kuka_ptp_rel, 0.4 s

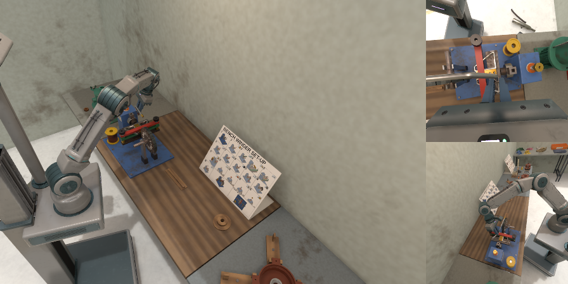R joints -20 40 38 76 -5 81 -144, 418 412 1099, -35 6 -93, -28 95 17, 9. Torso joints 559. Base. Camera 325 -853 2033, 30 67 -68, 94 -33 9

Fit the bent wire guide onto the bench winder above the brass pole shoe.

PTP_REL {A1 -5.50, A2 4.60, A3 1.00, A4 -5.44, A5 -0.61, A6 3.53, A7 1.06}
GRIP(0.1)
